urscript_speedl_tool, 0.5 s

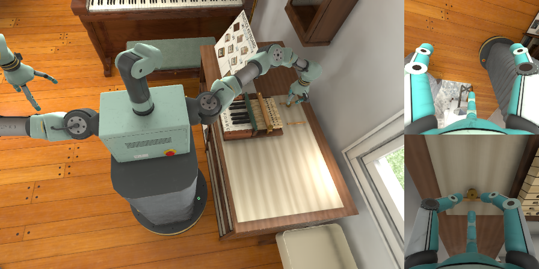R 565 1016 781, 0 100 0, -93 1 37, 39, tips 0 -28 147, 24 14 146, -24 14 146. L -650 782 599, 0 100 0, 64 0 77, 142, tips 0 82 147, 71 -41 147, -71 -41 147. Base. Camera 1082, 4 88 47, 100 -5 0

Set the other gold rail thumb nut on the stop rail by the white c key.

speedl(in_tool([0.005, -0.001, 0.055, 0.00, 0.00, 0.00]), a=5) # right
rq_move(184) # right
set_thumb([0.000, 0.000, 0.000]) # right
set_index([0.000, 0.000, 0.000]) # right
set_middle([0.000, 0.000, 0.000]) # right
speedl(in_tool([0.000, -0.001, 0.000, 0.00, 0.00, 0.00]), a=5) # left
rq_move(0) # left
set_thumb([0.000, 0.000, 0.000]) # left
set_index([0.000, 0.000, 0.000]) # left
set_middle([0.000, 0.000, 0.000]) # left
set_base([0.000, 0.000, 0.000])
